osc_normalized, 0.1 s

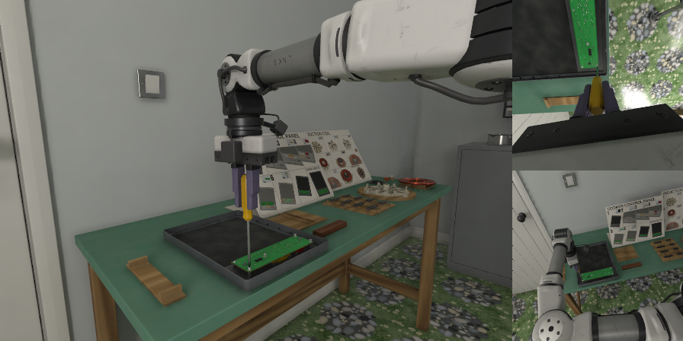R 734 129 160, 0 0 -100, -96 29 0, 19. Base. Camera 529 595 299, 36 -92 -16, -93 -37 -2

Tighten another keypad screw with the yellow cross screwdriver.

[0.000, -0.003, 0.000, 0.006, -0.006, -0.329, 0.83, 0.000, 0.000, 0.000]
